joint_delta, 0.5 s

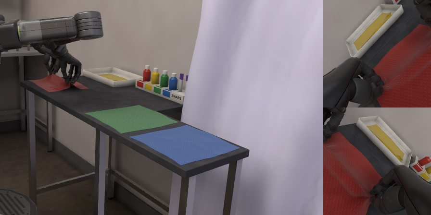R joints 112 36 -110 133 51 -72 94, 420 -73 42, 0 0 -100, 98 21 0, 0, tips 15 36 124, 21 49 125, 5 50 125, -13 47 122, -27 49 109. L joints 82 47 -79 134 46 -86 73, 426 116 42, 0 0 -100, -98 21 0, 0, tips 15 -41 123, 22 -54 126, 4 -55 124, -13 -48 122, -28 -49 109. Torso joints 193. Base. Camera -402 -1633 445, 64 71 -28, 76 -65 7

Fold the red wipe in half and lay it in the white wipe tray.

R506502505501510499495500t502515495i499492497m500497498r500501500l500500500 L505500505502508496499501t501488495i498512496m500501499r500499500l500500500 B500500500
